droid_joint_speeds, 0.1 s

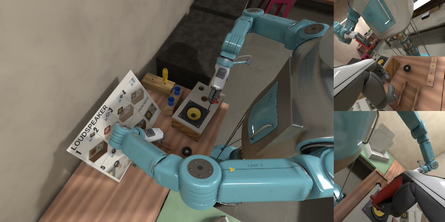R joints 65 50 -68 136 76 -63 1, 313 -75 1071, 1 4 -100, 18 98 4, 36, tips 13 19 124, 20 69 125, 4 70 125. L joints 95 25 -120 52 -34 82 64, 501 201 1004, 0 0 -100, 63 78 0, 5, tips 17 -33 107, 18 -61 108, 6 -44 74. Torso joints 401. Base. Camera 378 436 1734, 15 -48 -87, -95 -30 0

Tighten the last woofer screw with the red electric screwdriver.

[0.05, -0.02, 0.03, -0.01, 0.11, -0.03, -0.01, 0.79, 0.000, 0.000, 0.000, 0.000, 0.000, 0.000, 0.000, 0.000, 0.000, -0.01, 0.00, 0.00, -0.02, 0.00, 0.01, -0.01, 0.95, 0.000, 0.000, 0.000, 0.000, 0.000, 0.000, 0.000, 0.000, 0.000, 0.000, 0.000, 0.000, 0.00]
